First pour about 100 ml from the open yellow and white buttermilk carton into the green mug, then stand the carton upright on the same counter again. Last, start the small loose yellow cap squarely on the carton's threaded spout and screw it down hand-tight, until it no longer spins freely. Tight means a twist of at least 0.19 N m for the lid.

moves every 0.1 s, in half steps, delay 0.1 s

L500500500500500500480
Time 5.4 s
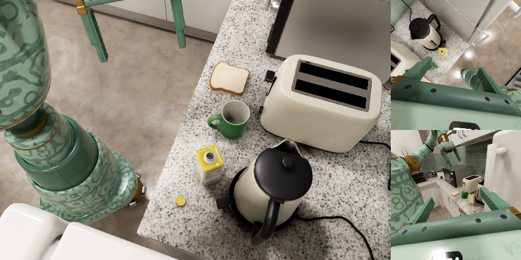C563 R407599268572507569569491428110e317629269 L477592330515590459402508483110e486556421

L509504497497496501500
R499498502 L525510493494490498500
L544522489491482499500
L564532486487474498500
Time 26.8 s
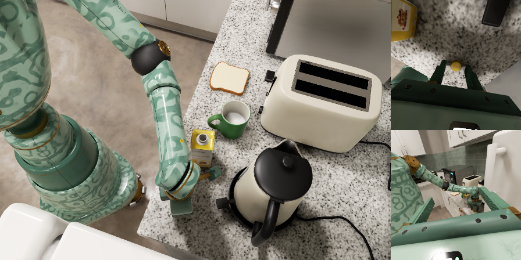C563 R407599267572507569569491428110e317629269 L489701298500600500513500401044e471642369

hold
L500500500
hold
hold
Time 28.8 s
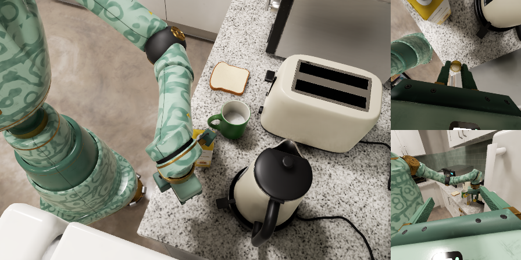C563 R407599267572507569569491428110e317629269 L489667298501600500555500416026e481633369

L509452526500462500500
L516474543501464503500
L521490554501464503500
L523498558500462500500
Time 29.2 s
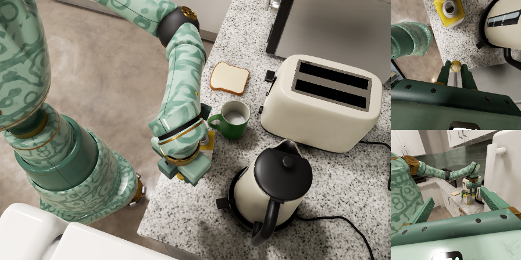C563 R407599267572507569569491428110e317629269 L492658305500600500575500434026e488624373

L522502559500462500500
L522500559500464500500e509486560
L522500559502464501500
L522502559502464501500
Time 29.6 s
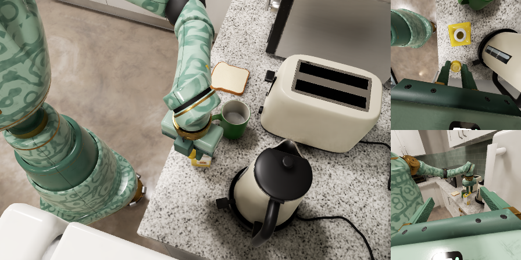C563 R407599267572507569569491428110e317629269 L497659317500600499590500457026e491621387

L523502558500466500500
L519506550500470500500
L514514536500474500500
L507518522501482498500
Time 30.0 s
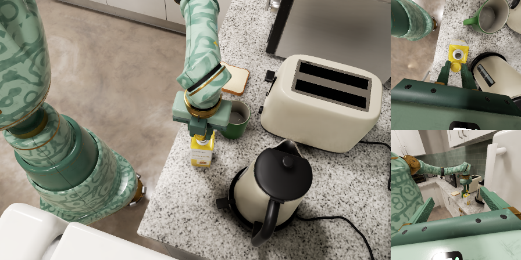C563 R407599268572507569569491428110e317629269 L501660328500600500598500480026e493615399

L503518509501490498500
L499514502500476500500e496510499
L498508499500442500500e500502500
L500502500500416500500e504490501
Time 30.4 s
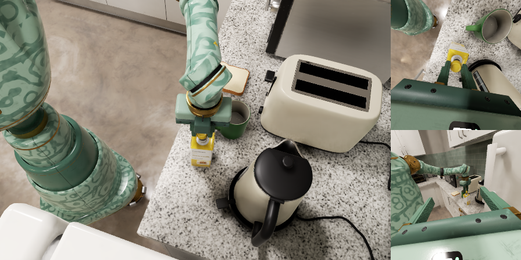C563 R407599267572507569569491428110e317629269 L502664330500600500600500498026e492616402

L500498500500406500500
L500498500500406500500
L500498500500406500500
L500498500498406499500e503492502
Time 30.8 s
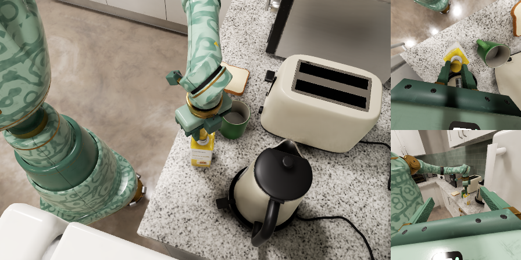C563 R407599268572507569569491428110e317629269 L502664330500600500579500561026e493613402

L499500502498406499500
L499500502500406500500
L500498500500406500500
L500498500500404500500
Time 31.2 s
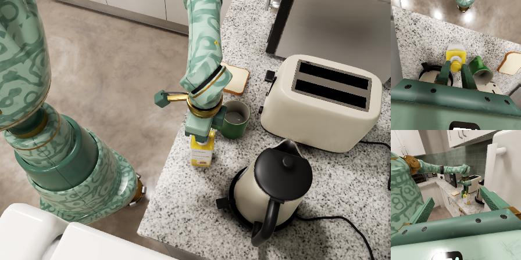C563 R407599268572507569569491428110e317629269 L502664330500600500521500598026e494611402

L500498500498404499500
L499498502498426499500
L497498501500464500500
hold
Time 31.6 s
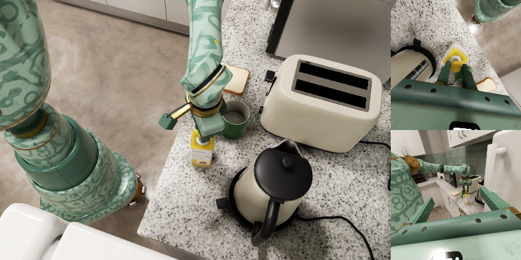C563 R407599268572507569569491428110e317629269 L502664330500600500463500593026e495608402

L500500500
hold
hold
hold
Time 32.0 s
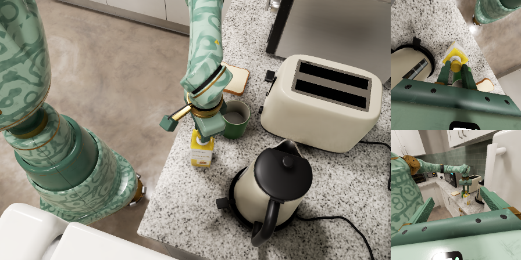C563 R407599268572507569569491428110e317629269 L502664330500600500462500593026e495608402

hold
L500510500e496512499
L502522501
L502524501
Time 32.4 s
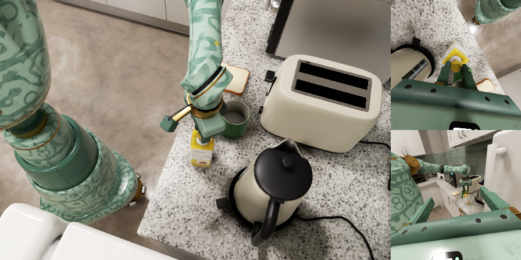C563 R407599268572507569569491428110e317629269 L502665330499600500462500593026e495609402

L502516501
L500512500
L500510500
L499506502
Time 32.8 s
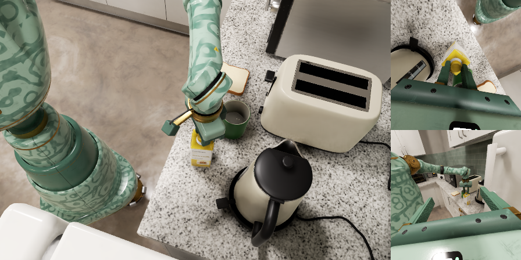C563 R407599268572507569569491428110e317629269 L502669330500600500462500593026e494611402

hold
hold
hold
L500502500500504500500
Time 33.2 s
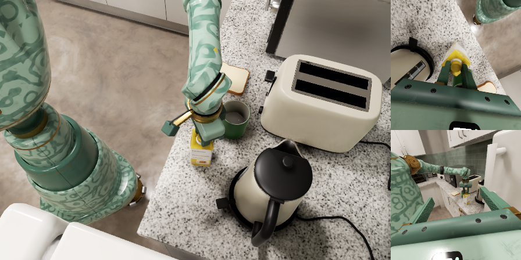C563 R407599268572507569569491428110e317629269 L502670330500600500462500593026e494611402

L500508500500516500500
L500512500500532500500
L500514500500550500500
L500514500502572501500
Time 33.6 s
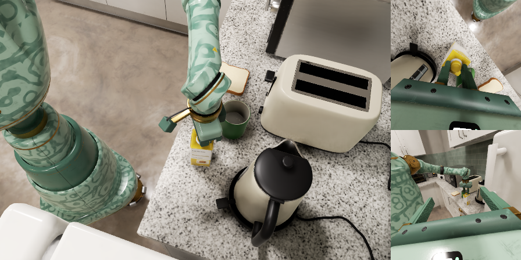C563 R407599268572507569569491428110e317629269 L502670330500600499478501598026e494612402

L500514500502594501500
L500512500502608501500
L500512500500612500500
L502512501500612500500
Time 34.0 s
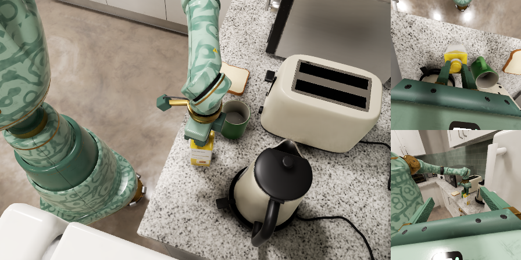C563 R407599268572507569569491428110e317629269 L502670330500600500545500589026e493612402

L500512500500612500500
L500512500500614500500
L500512500500614500500
L500512500500612500500
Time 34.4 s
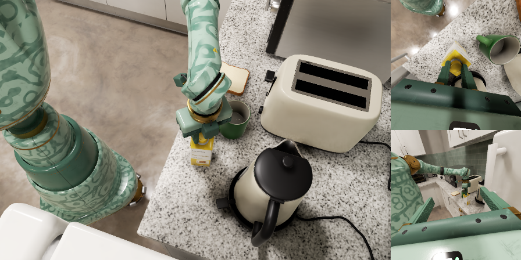C563 R407599268572507569569491428110e317629269 L502670330500600500596500528026e493613402

L500512500500612500500
L500512500500614500500
L501512498500614500500
L499512497500612500500
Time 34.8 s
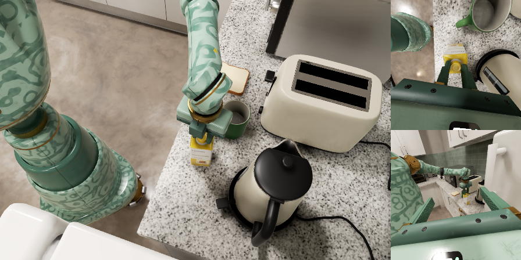C563 R407599268572507569569491428110e317629269 L502670330499600500586500449026e493614402

L498512499500612500500
L497512501500614500500
L497512501500614500500
L498512499499612502500
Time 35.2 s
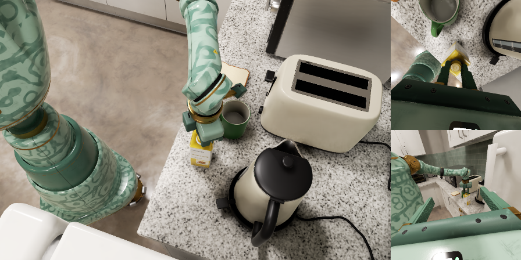C563 R407599268572507569569491428110e317629269 L502670330500600500521500402026e492616402

L498512499499612502500
L497512501499602502500
L497512501499582502500
L497512501499554502500
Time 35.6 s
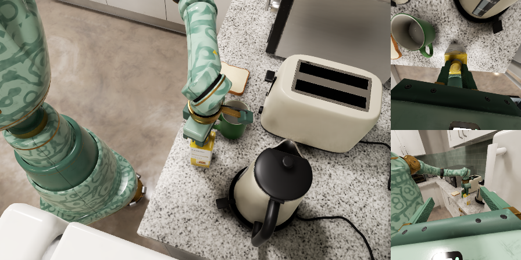C563 R407599268572507569569491428110e317629269 L503670330500600500448501414026e491617402

L496512499499526502500
hold
hold
hold
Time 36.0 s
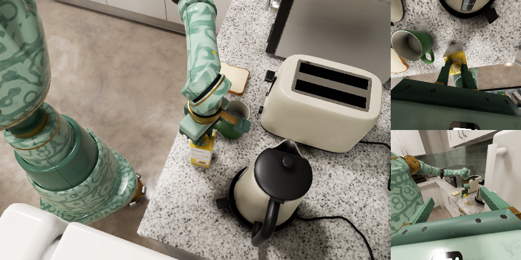C563 R407599268572507569569491428110e317629269 L503670330501600500434501425026e491618402

L497516501501504503500
L497522501501510503500
L494526501499516502500
L496530502501522503500
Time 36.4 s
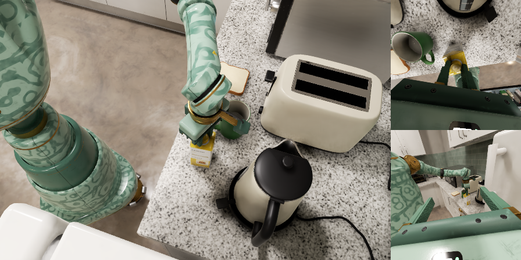C563 R407599268572507569569491428110e317629269 L503670330501600500431501428026e491618401

L496530502501524503500
L496532502502526504500
L496532502502526504500
L496532502502526504500
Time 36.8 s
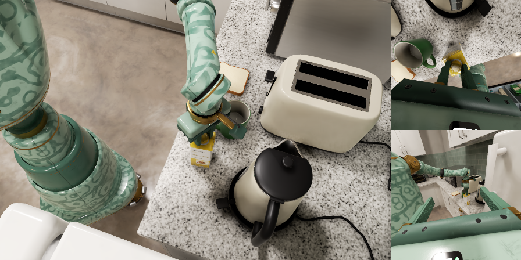C563 R407599268572507569569491428110e317629269 L503670330501600500420501440026e491618402

L496532502502526504500
L496532502502526504500
L496532502502520504500
L496534502502514504500
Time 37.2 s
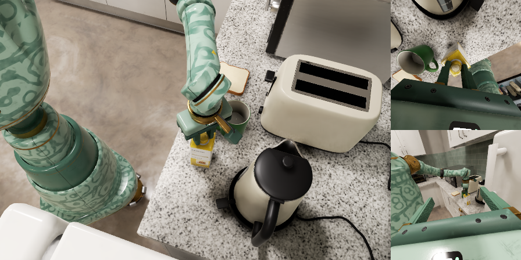C563 R407599268572507569569491428110e317629269 L503670330501600500411501455026e491619401

L504502498500498500500
hold
hold
hold
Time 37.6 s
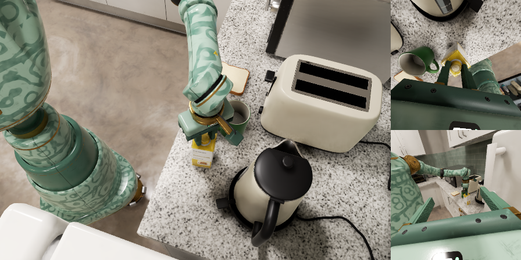C563 R408599267572507569569491428110e317629269 L503670329501600500411500455026e491618401

hold
hold
L499500502502500501519
L499496502
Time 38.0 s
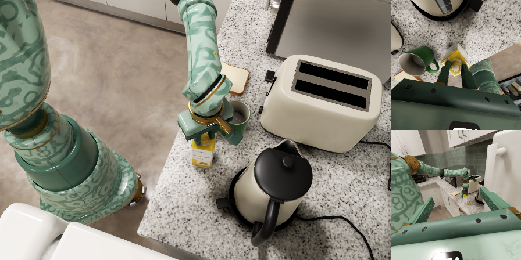C563 R407599268572507569569491428110e317629269 L503670329501600500411501455027e491618401

L500474500
L497450501
L490424508
L477410516499500502500
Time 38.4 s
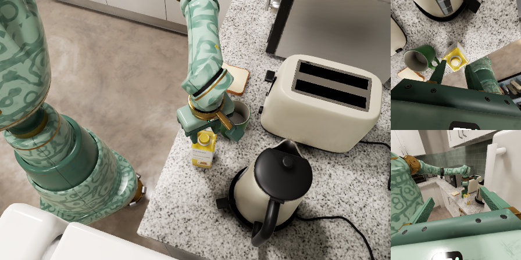C563 R407599267572507569569491428110e317629269 L503663330501600500411501455045e492615401

L468416522
L465434527
L474456521
L484474513
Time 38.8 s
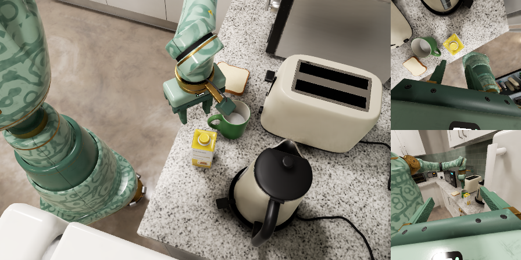C563 R407599268572507569569491428110e317629269 L496648334501600499411501455045e495603406

L492488504
L497496501500500500500
hold
L499500502
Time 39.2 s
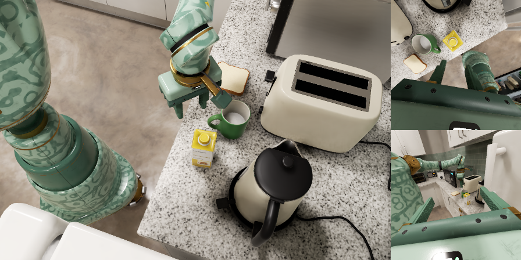C563 R407599268572507569569491428110e317629269 L495645335501600500411501455045e496600407

hold
hold
hold
hold
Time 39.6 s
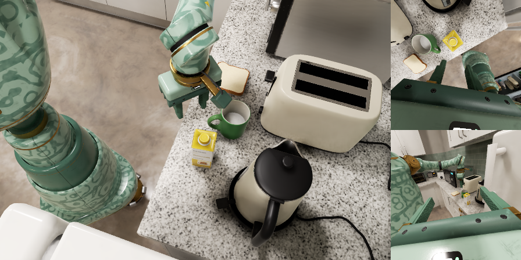C563 R407599268572507569569491428110e317629269 L495645335501600500411500455045e496600408

hold
hold
hold
hold
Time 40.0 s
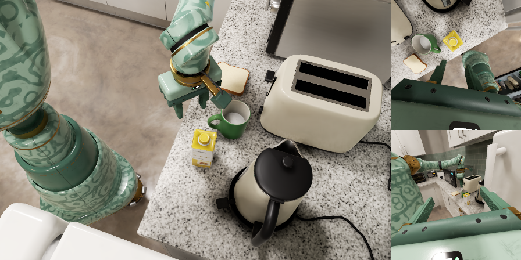C563 R407599268572507569569491428110e317629269 L495645335501600500411500455045e496600408

hold
hold
hold
hold
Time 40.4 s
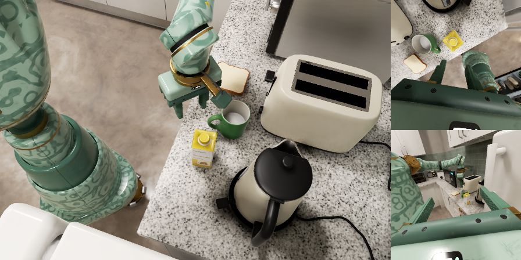C563 R407599268572507569569491428110e317629269 L495645335501600500411500455045e496600408

done
